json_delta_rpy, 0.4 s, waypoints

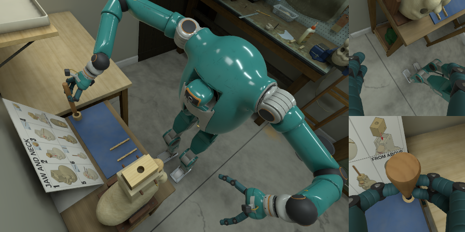R 558 -388 912, 68 -18 -71, -25 -97 0, 14, tips 0 -18 129, 12 13 130, -12 14 131. L 317 361 965, 26 -53 -80, -54 -77 34, 126, tips 0 75 145, 12 -74 147, -12 -74 147. Base. Camera 639 260 1620, -49 -34 -80, -75 63 20

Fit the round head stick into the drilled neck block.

{"right": {"position": {"x": -19.4, "y": 119.0, "z": 107.4}, "rotation": {"roll": -0.4, "pitch": 0.6, "yaw": 9.7}, "grip": 0.00, "thumb": {"thumb_x": 0.0, "thumb_y": 14.8, "thumb_z": -8.3}, "index": {"index_x": 0.0, "index_y": -11.6, "index_z": -6.3}, "middle": {"middle_x": 0.0, "middle_y": -15.0, "middle_z": -8.4}}, "left": {"position": {"x": -0.2, "y": 0.1, "z": 0.6}, "rotation": {"roll": 0.0, "pitch": -0.1, "yaw": 0.0}}, "base": {"forward": -0.2, "left": -0.2, "turn_left": 0.0}}
